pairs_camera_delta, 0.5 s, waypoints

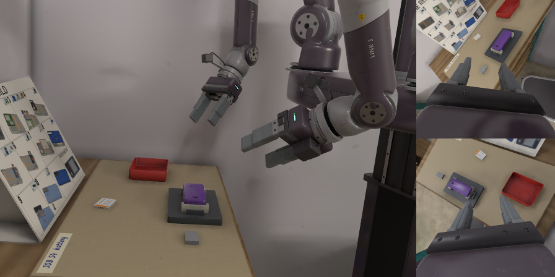R -11 -54 1187, -50 81 -31, -67 -14 73, 61. L 96 24 835, -74 36 57, 68 43 60, 63. Base. Camera 391, 8 -97 -21

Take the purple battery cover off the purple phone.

R: position x=-16 y=+35 z=-40 rotation rx=+5.6 ry=-31.7 rz=-5.3 | L: position x=-22 y=+4 z=+33 rotation rx=-28.4 ry=+17.8 rz=-3.2
